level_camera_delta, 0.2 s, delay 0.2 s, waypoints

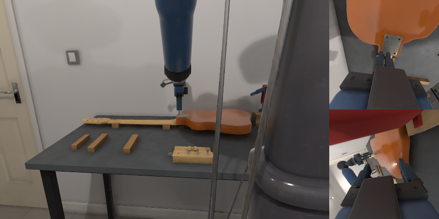R 461 238 945, -78 50 37, 45 87 -22, 81. L 75 282 1031, 0 100 0, -10 0 -99, 8. Base. Camera 391, -1 27 96, 100 2 0

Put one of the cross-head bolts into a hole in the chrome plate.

R500500500 L500502499500500500492 B499500500
